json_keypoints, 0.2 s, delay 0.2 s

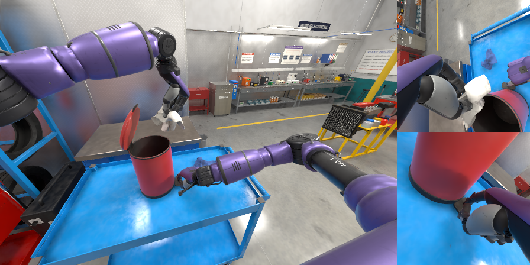R 718 -121 960, 5 3 -100, 98 20 6, 0, tips 57 136 165, 50 193 212, 9 70 112, -17 65 103, -38 66 96. L 831 -58 1481, 10 43 -90, -55 77 31, 3, tips 27 -63 217, 36 -94 219, 6 -91 219, -22 -88 213, -48 -91 191. Camera 123 -25 1753, 84 -24 -49, -27 -96 0
{"right": {"points": [711.4, -124.7, 1080.0, 708.0, -123.1, 959.6, 727.6, -119.2, 960.8], "thumb": [57.1, 136.1, 165.2], "index": [50.2, 192.8, 212.0], "middle": [9.3, 70.2, 112.1], "ring": [-16.9, 65.5, 103.2], "little": [-38.4, 65.8, 95.6]}, "left": {"points": [818.9, -108.8, 1588.5, 824.3, -48.7, 1484.1, 837.2, -66.8, 1476.9], "thumb": [26.5, -63.1, 217.2], "index": [36.4, -94.5, 219.5], "middle": [6.3, -90.9, 219.4], "ring": [-21.7, -88.3, 213.4], "little": [-48.2, -91.3, 191.2]}}

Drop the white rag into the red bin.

{"right": {"points": [715.6, -123.6, 1071.1, 705.9, -125.7, 951.1, 725.5, -121.7, 951.1], "thumb": [57.0, 136.0, 165.2], "index": [50.4, 190.1, 213.8], "middle": [9.3, 70.2, 112.0], "ring": [-16.9, 65.5, 103.0], "little": [-38.2, 65.8, 95.5]}, "left": {"points": [839.3, -38.1, 1540.7, 842.9, 21.2, 1435.9, 853.9, 5.8, 1429.5], "thumb": [28.9, -89.7, 208.1], "index": [35.3, -78.6, 213.5], "middle": [7.2, -82.6, 215.4], "ring": [-21.6, -87.5, 213.1], "little": [-48.2, -92.0, 191.1]}}
